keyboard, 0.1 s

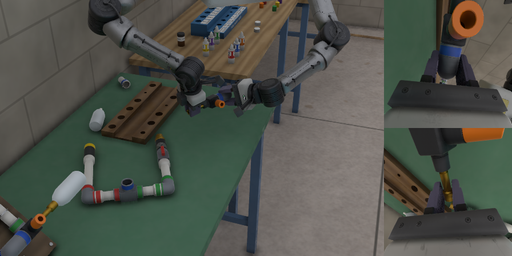R -18 806 1390, 2 95 32, 54 25 -80, 18. L 95 795 1460, -83 29 47, -25 -96 15, 34. Base. Camera 1730, -1 53 84, 100 3 0

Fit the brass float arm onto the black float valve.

R> d3 w1 x18 L> a2 s1 x34
